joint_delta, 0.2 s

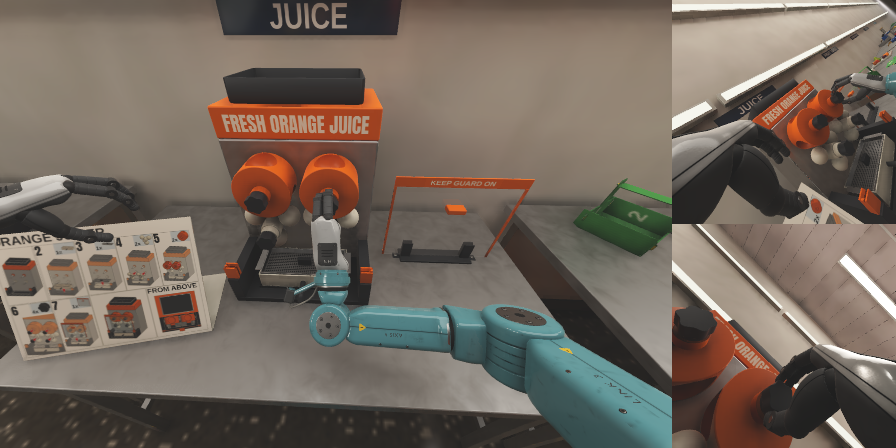R joints 63 8 -92 92 -73 -88 95, 556 43 316, 100 1 1, -1 4 100, 38, tips 14 20 124, 24 72 125, 7 73 125. L joints 121 103 -105 108 137 -41 -52, 461 410 344, 46 -35 -82, -65 50 -57, 54, tips 15 -13 125, 23 -81 125, 6 -81 126. Torso joints 278. Base. Head 3 39. Camera 164 4 593, 77 4 -63, 5 -100 0

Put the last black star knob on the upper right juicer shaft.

R498497504497504497499503t500498500i500501500m500502500 L500500500500500500500501t500501500i500500500 B500500500 E499500
